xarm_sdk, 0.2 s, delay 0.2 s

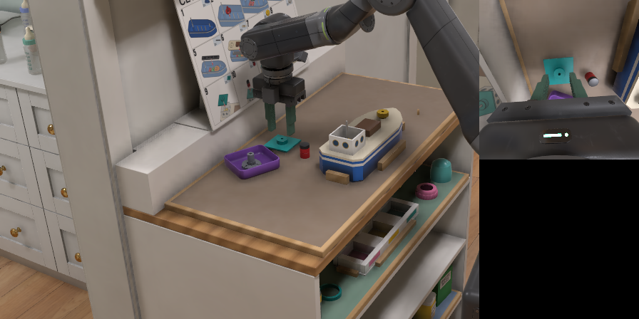R 649 -176 65, 0 0 -100, -99 14 0, 40. Base. Camera -49 1303 857, 43 -77 -47, -89 -44 -8
arm.set_servo_cartesian([648.6, -176.2, 65.0, 180.0, -0.2, -98.2])
arm.set_gripper_position(308)
base.move(0.0, 0.0, 0.0)

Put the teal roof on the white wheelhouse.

arm.set_servo_cartesian([647.8, -176.6, 58.9, 180.2, -0.2, -98.2])
base.move(0.0, 0.1, 0.0)
